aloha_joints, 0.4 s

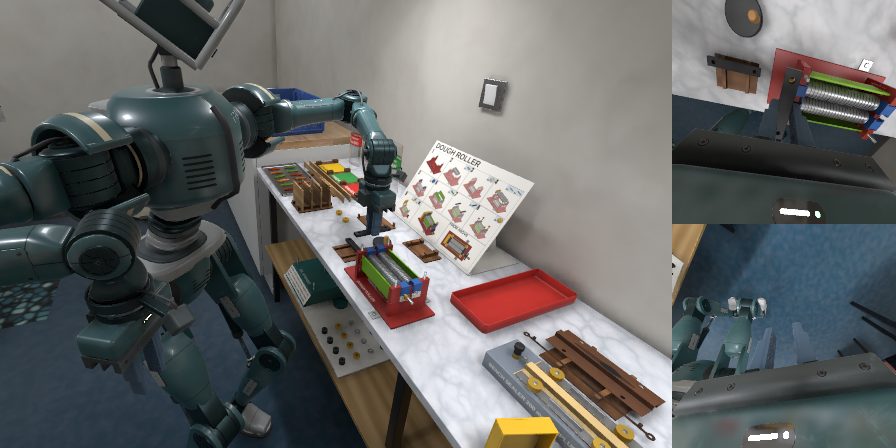R joints 96 96 -95 139 -89 90 28, 270 -346 175, 0 1 -100, 26 -96 -1, 25. L joints 96 62 -104 120 -92 81 -73, 387 254 137, 0 0 -100, 75 -66 0, 17. Torso joints 405. Base. Camera 623 -551 597, -34 81 -48, 91 41 4
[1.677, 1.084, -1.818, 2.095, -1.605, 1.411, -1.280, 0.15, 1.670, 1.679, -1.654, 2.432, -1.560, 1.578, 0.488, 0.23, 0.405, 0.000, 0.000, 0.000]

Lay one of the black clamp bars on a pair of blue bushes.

[1.674, 1.072, -1.816, 2.085, -1.606, 1.411, -1.285, 0.00, 1.670, 1.679, -1.654, 2.432, -1.560, 1.579, 0.488, 0.23, 0.405, 0.000, 0.000, 0.000]
